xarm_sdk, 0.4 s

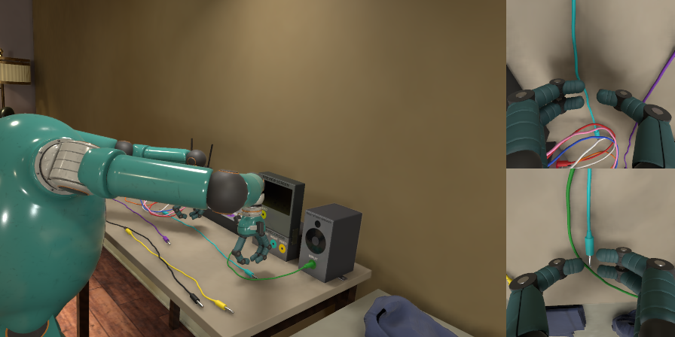R 469 -334 40, -1 -13 -99, 100 -3 0, 14, tips 0 -17 129, 12 15 131, -12 15 130. L 500 65 42, 1 14 -99, -99 14 1, 14, tips 0 16 129, 12 -15 131, -12 -15 131. Base. Camera -238 -1085 554, 66 72 -22, 75 -65 9
right.set_servo_cartesian([469.1, -333.9, 40.0, -179.8, 7.3, 88.4])
right.set_gripper_position(97)
right.move_thumb(0.0, -16.5, 129.0)
right.move_index(11.5, 14.6, 130.6)
right.move_middle(-11.5, 15.3, 130.4)
left.set_servo_cartesian([499.8, 64.8, 41.8, 179.4, 8.1, -98.1])
left.set_gripper_position(93)
left.move_thumb(0.0, 15.9, 129.2)
left.move_index(11.5, -14.8, 130.8)
left.move_middle(-11.5, -15.2, 130.8)
base.move(0.0, 0.0, 0.0)

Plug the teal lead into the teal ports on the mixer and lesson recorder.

right.set_servo_cartesian([469.1, -325.2, 11.8, -179.8, 7.3, 87.9])
right.move_thumb(0.0, -16.8, 129.4)
right.move_index(11.5, 15.1, 130.5)
right.move_middle(-11.5, 14.7, 130.4)
left.set_servo_cartesian([500.0, 64.8, 41.8, 179.4, 8.1, -98.0])
left.set_gripper_position(96)
left.move_index(11.5, -14.1, 130.6)
left.move_middle(-11.5, -15.3, 130.7)
base.move(0.2, 0.0, 0.0)
